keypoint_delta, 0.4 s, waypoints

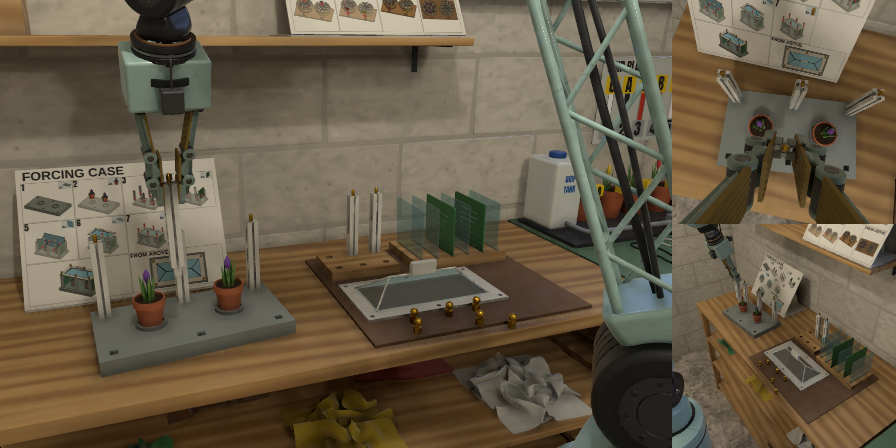R -277 251 932, -13 94 32, 91 -1 42, 21. Camera 550, 0 32 95, 100 -1 0

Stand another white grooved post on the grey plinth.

R411577430514501506475502489
